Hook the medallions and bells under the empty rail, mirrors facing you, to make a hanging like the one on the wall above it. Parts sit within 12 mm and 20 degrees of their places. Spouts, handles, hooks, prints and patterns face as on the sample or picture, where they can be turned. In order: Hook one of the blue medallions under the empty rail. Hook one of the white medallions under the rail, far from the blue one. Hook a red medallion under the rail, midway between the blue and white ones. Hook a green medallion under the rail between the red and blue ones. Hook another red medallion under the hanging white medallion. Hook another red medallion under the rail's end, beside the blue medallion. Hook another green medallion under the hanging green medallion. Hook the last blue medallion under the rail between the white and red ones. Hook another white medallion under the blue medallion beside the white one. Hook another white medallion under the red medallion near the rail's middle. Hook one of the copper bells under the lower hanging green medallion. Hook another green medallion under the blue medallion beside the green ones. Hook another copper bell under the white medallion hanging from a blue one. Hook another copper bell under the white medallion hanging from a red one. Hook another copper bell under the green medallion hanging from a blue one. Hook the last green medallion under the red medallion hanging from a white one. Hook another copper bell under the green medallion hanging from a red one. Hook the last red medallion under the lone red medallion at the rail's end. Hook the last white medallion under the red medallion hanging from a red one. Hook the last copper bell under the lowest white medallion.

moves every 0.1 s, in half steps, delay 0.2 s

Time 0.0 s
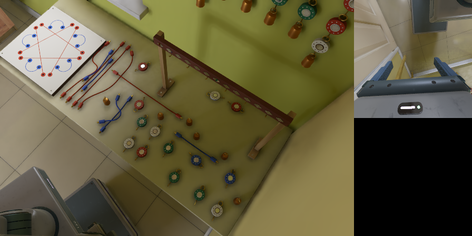C568 R445734234501600500437500577110e370631240

hold
B502500505
B509500517
B518501534
B526501550
R500500503 B532502561
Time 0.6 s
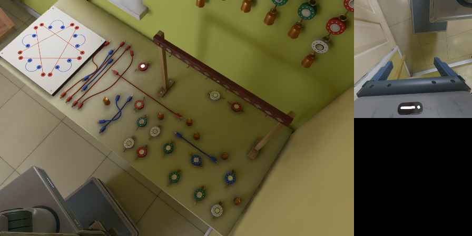C568 R448734240501600500433500574110e372631243

R500500503 B536502567
B538502571
B537502569
B533502564
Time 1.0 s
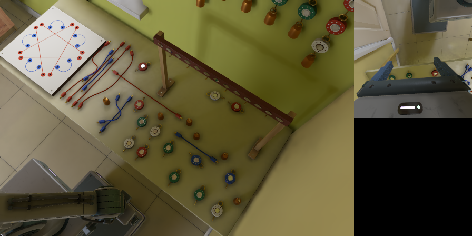C568 R455734269501600500420500560110e380631256

B528502554
B521501540
B513501523
R500500497
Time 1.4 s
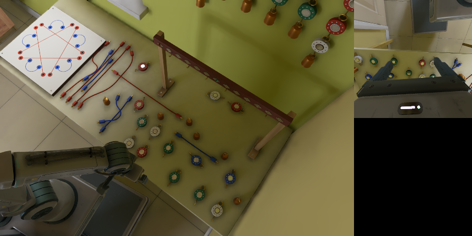C568 R457735293500600500411500546110e385631269

hold
R500500497
hold
hold
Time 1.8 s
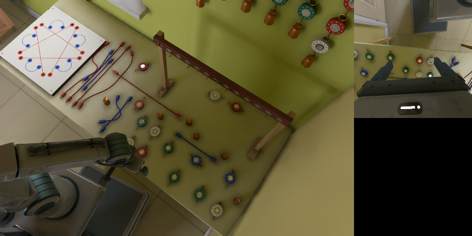C568 R457735295501600500411500545110e386631270

R522508505500490500460 B500500500
R548516511500478500460
R578528518500462500460
R596536522500448500482
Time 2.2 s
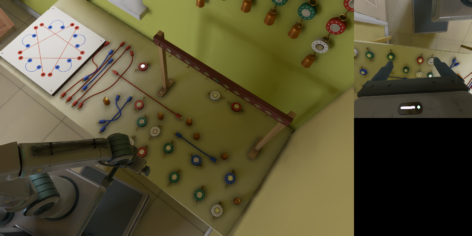C568 R462736296501600500407500538077e391631273

R605542524500442500500
R605544524500440500500
R603546523501440498500
R602548525501442498500
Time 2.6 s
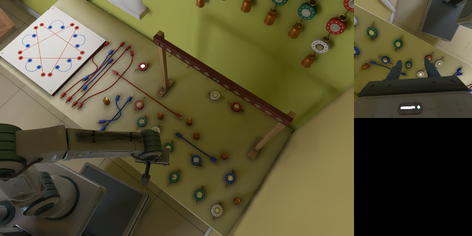C568 R483745301500600500400500498059e412637286

R600554523501442498500
R597558524501444498500
R591566521500446500500
R581572521500450500500
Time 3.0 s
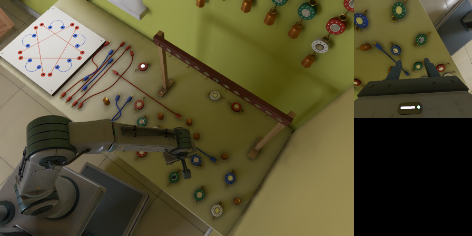C568 R502754306500600500408500461059e428645291

R555568515501466498500
R530554507501484498500
R512528502
R503510503
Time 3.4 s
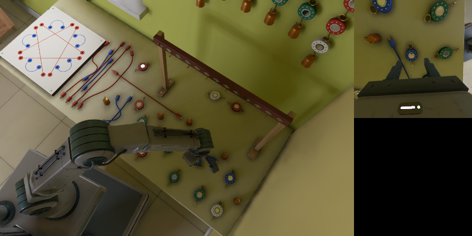C568 R517769309499600500424499435059e446658294

hold
hold
R496520502
R493542502
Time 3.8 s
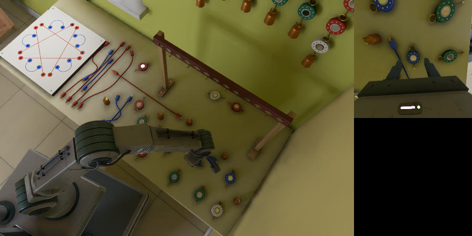C568 R518771310500600500424500435059e449661294

R495548503
R499538502
R498524499
R500514497500500500479
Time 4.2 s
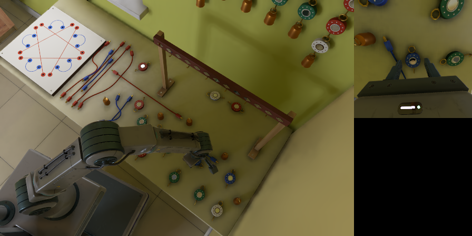C568 R517780310500600500424500435059e452664296

R500506500
hold
hold
R500500500
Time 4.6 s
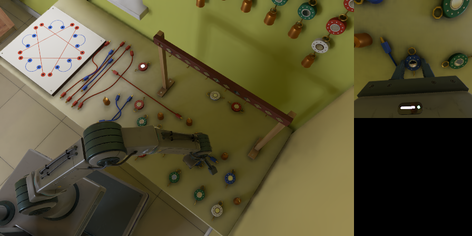C568 R517782310500600500424500435041e452665296

R500490500500500500496
R500472500
R502448501507508498500
R506430502513518497500
R507430501518540500500
R509440502522560502500
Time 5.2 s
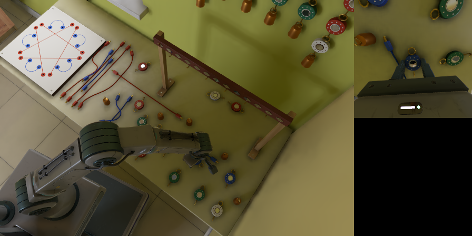C568 R517774310501600503422503438041e448660293

R509448502522568505500
R509450502522570508500
R510452503522570511500
R510452503523568514500
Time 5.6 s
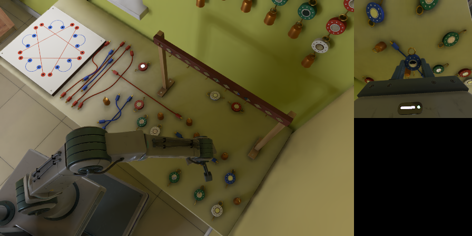C568 R519761311503598518403507478041e444655288

R509454505523566514500
R510454503523566516500
R510456503523568519500e487490497
R510458503523566522500e487490500
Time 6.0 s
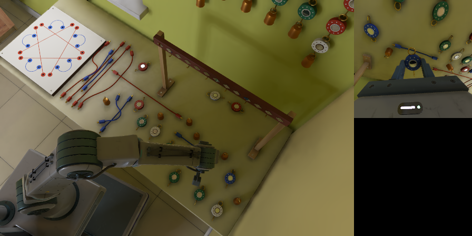C568 R521752311506595530403499523041e441652286

R509458505523564522500
R510458503525564523500
R512460505525564526500
R512458505525564526500
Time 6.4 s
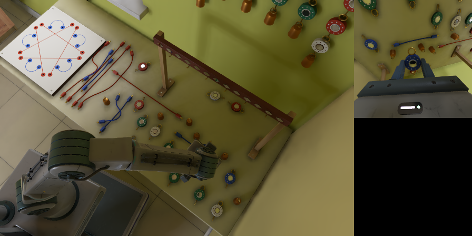C568 R523742312510589544431475568041e438649285

R512458505525562529500
R512460505527562530500
R513462506529560531500
R513462506529560531500
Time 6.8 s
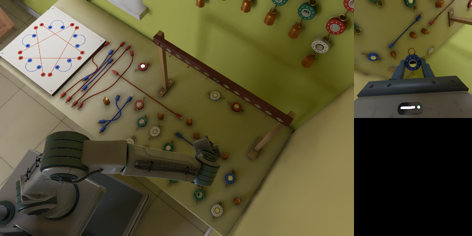C568 R525733313516582554476450583041e436648283

R512460505529558531500
R512462505530558533500
R512464507533556535500
R514464509533554535500
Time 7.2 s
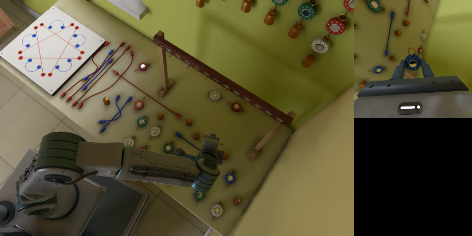C568 R528724314523574563525433570041e434646283

R515464507535554537500
R515464507535554537500
R515466507537552536500
R515466510537550536500
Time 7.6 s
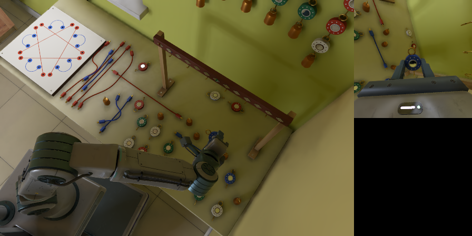C568 R531717316531565569566433534041e432645282

R517468511539548538500
R515468513542546537500
R517470514545546537500
R518472515546544538500
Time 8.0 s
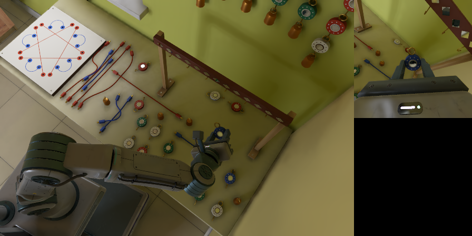C568 R534710318541555573587452488041e430643282

R520474517547542537500
R523478519547538534500
R524484525535526521500
R525492529519514505500
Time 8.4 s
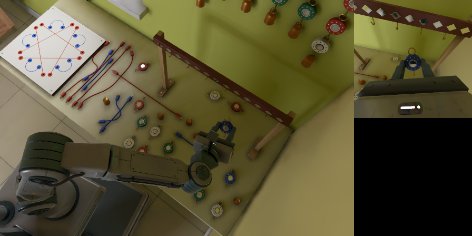C568 R538704322551542575585488449041e429643282

R516498518508506499500
R506500505
hold
hold
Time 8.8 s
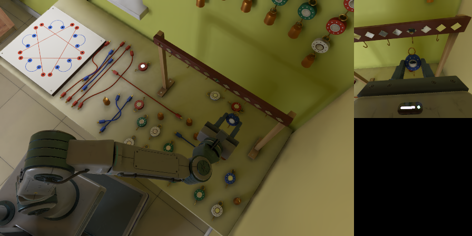C568 R543702326556535575580500440041e430644283

R509500508
R518500515497502500500
R522500524495502503500
R520498527493502505500
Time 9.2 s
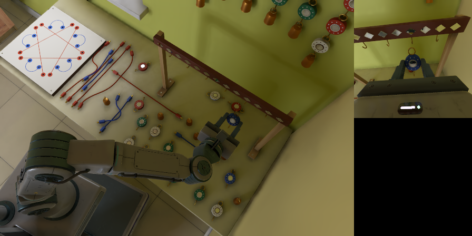C568 R544702327556535575580500440041e432645284

R518498525
R518500522501500498500
R516506521509500492500
R515510520519500487500
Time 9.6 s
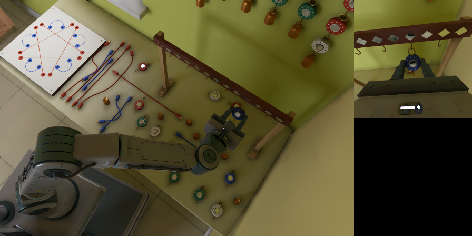C568 R548702332556539573579500439041e433646286

R513514516525500482500
R511516512528500479500
R510512510528500479500
R506510508524500481517
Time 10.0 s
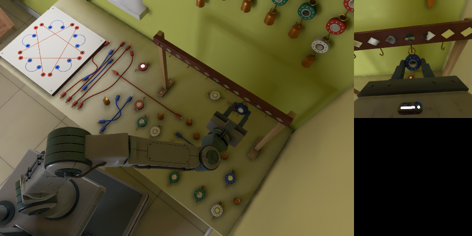C568 R551704336559522578580500440041e440651286

R503506505516500487500
R502502501
hold
R497498497
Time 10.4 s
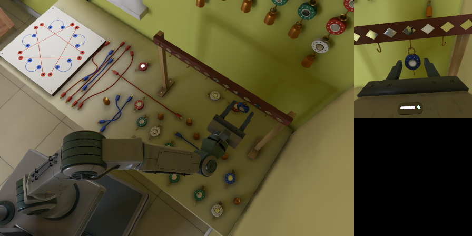C568 R552706338560503580580500440058e445655286

R486498483
R471500463497500500500
R455506445485502493500
R447516438469504484500
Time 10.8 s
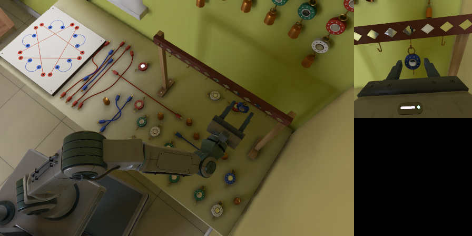C568 R551706337560503580580500440058e444654286

R445532447451504478500
R452548460438502472500
R461558478432500469500
R468562492431496471500
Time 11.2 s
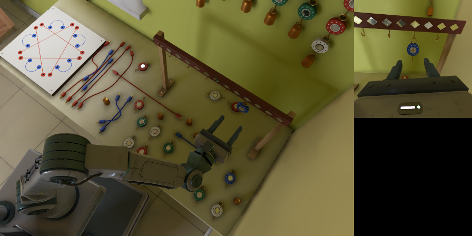C568 R540711323564516575576473441058e433646283

R472564505428492474500
R479566516428490477500
R483566527430488478500
R485568537429484480500
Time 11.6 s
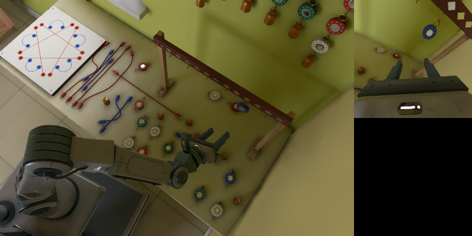C568 R533724322568538563567433468058e428644288

R489568548427482484500
R492566556428480487500
R494566567430476491500
R496564574431474492500
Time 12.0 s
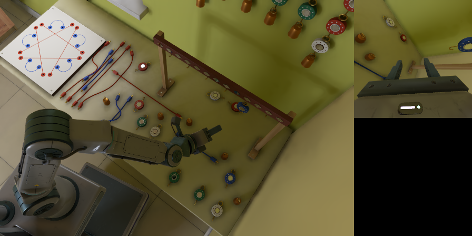C568 R530739331568557546557420516058e426646301

R499556570440478497500
R500548565449480499500
R507540560453480500500e558528480
R508542574452478502500e568544487
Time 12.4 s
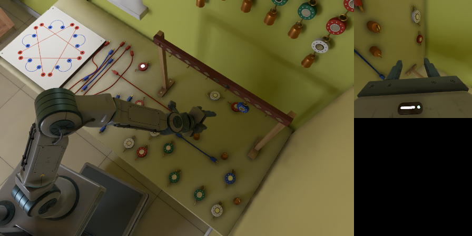C568 R530752346564572526547436561058e430653311

R508548587448476506500e570564509
R513546594447476508500
R516544597449478512500
R520536592456482513500
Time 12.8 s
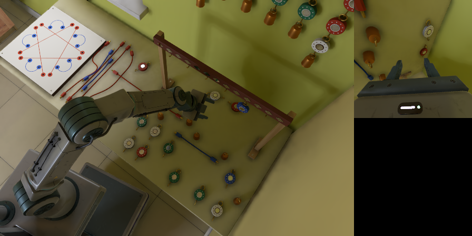C568 R532761363560579508535465587058e444666313

R525528583464488512500
R524516562477496509500
R521508541488502505500
R515500520494504501500
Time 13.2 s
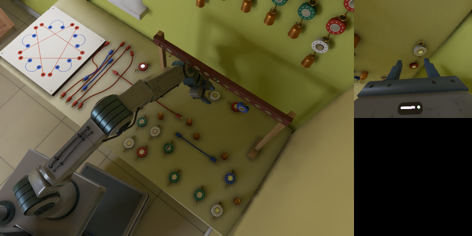C568 R535768380553584491527493596058e452685323

hold
hold
R500496500
hold
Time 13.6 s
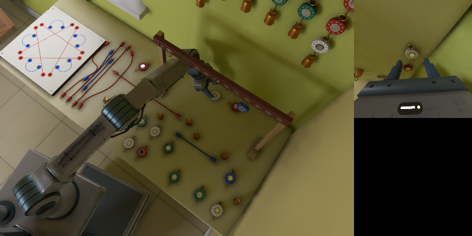C568 R538770386551585484529500596058e453698330

hold
R508506494
R515514489
R517528488
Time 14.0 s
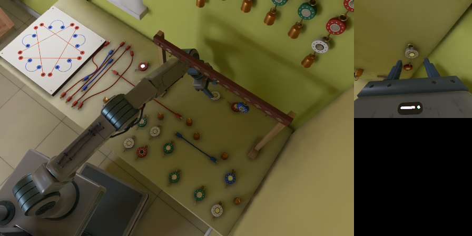C568 R538769386551585485529500596058e453698330

R515536494
R513536497
R510528498
R505518497
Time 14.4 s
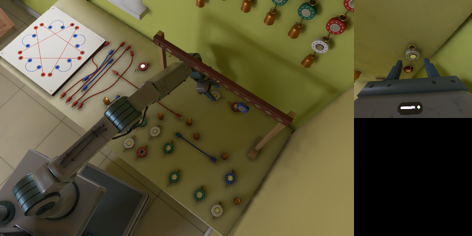C568 R541776384551585485529500596058e455703330

R504512498500500500480
R504506498
R501502498
hold
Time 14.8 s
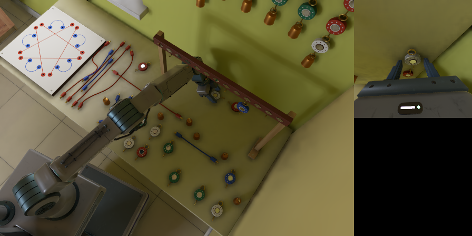C568 R543779383551585485529500596041e456706330

R500500500
R500488500500500500496
R495476496
R480472473
R459480446e485396464
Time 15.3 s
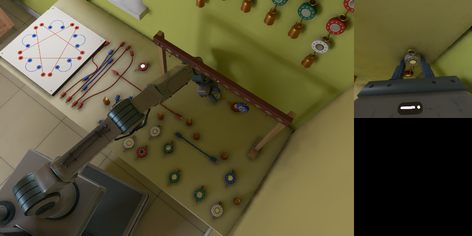C568 R543778383551585485529500596041e456703329

R445478426502500501500e474378453
R436472418505500504500
R437466416508500506500
R437458419515504507500
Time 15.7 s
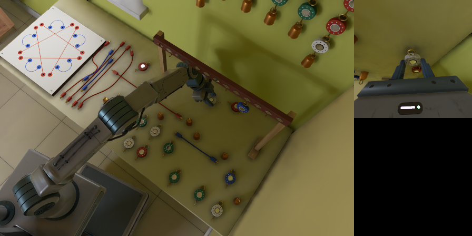C568 R534773371551585486528499596041e451680319

R439448429528516507500
R443438437539530509500
R447432454545542511500
R455428470549548512500
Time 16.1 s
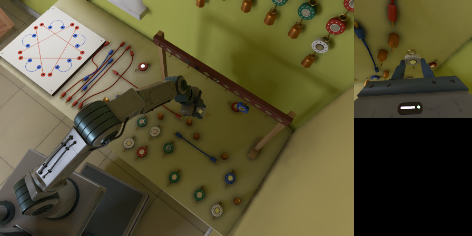C568 R523765356548588494533488594041e445663307

R459426490551550514500
R460424501550550515500
R460424514548550514500e465466439
R461424522547550516500e470472439
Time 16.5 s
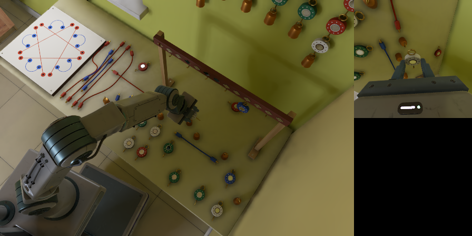C568 R511748349540591513566461564041e432646289

R461424528547550516500e469476446
R458426535548550517500e465478455
R456426541547550518500e463480464
R455426545546548520500e463482472
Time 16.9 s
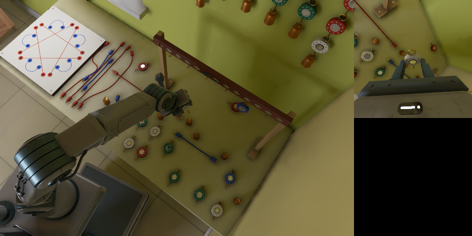C568 R502732354538587530587455519041e425641277

R456428550546548520500e464484478
R455430551547548521500e463486482
R458434551549546522500e465488486
R462440549548544524500e469490490
